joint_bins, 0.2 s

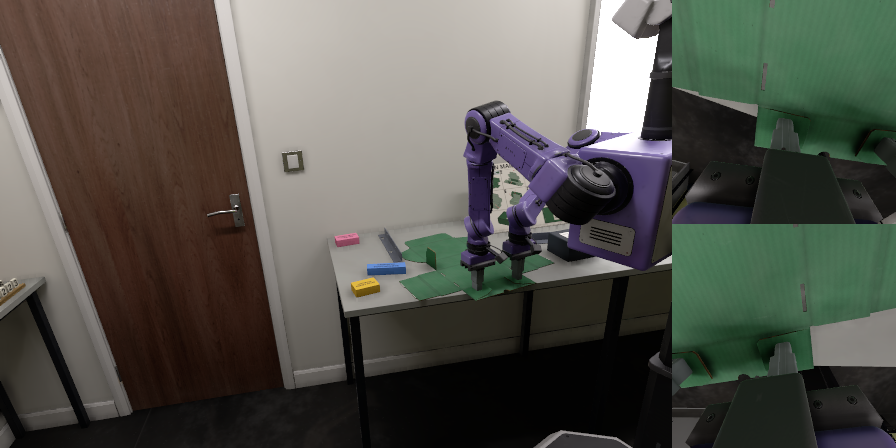R joints 90 14 59 104 -80 -70 124, 370 -5 21, 0 0 -100, -21 -98 0, 0. L joints 122 -5 14 112 -39 -16 45, 405 144 20, 0 0 -100, -21 -98 0, 0. Torso joints 823. Base. Camera -369 1048 695, 83 -44 -35, -50 -86 -10

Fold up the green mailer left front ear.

137 136 133 137 144 124 122 0 151 141 135 145 126 115 134 41 129 128 128 128
